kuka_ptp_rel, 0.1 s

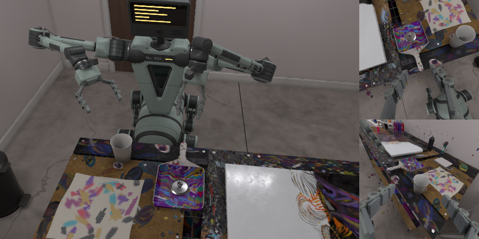R joints 133 71 -110 123 -78 42 13, 551 -145 166, 62 59 -51, 69 -73 0, 116. L joints 109 46 -71 103 -87 101 53, 558 163 174, 41 -10 -91, -12 -99 6, 60. Torso joints 241. Camera 1423 163 873, -76 -3 -65, -8 100 5

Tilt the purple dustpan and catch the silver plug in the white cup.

R: PTP_REL {A1 -2.90, A2 0.11, A3 -1.28, A4 0.40, A5 -4.37, A6 -5.14, A7 1.44}
L: PTP_REL {A1 -0.79, A2 -1.67, A3 -1.34, A4 -1.69, A5 -1.27, A6 0.05, A7 0.94}
